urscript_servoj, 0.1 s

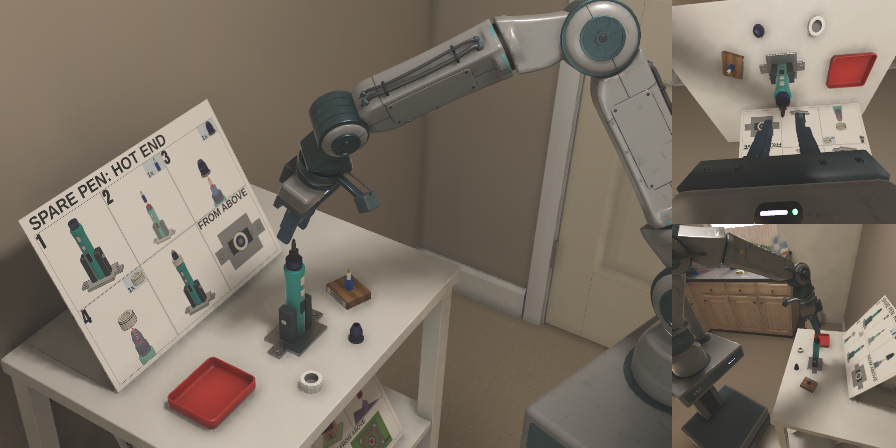R joints -2 31 47 96 -43 50 50, 551 324 218, 35 9 -93, -28 96 -1, 33. Torso joints 483. Camera -438 1085 1151, 61 -52 -60, -65 -76 0
servoj([-0.0391, 0.5402, 0.8251, 1.6673, -0.7546, 0.8681, 0.8704])
rq_move(179)
set_torso([0.483])

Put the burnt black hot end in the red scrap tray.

servoj([-0.0549, 0.5645, 0.7956, 1.6973, -0.7812, 0.8191, 0.9007])
rq_move(189)
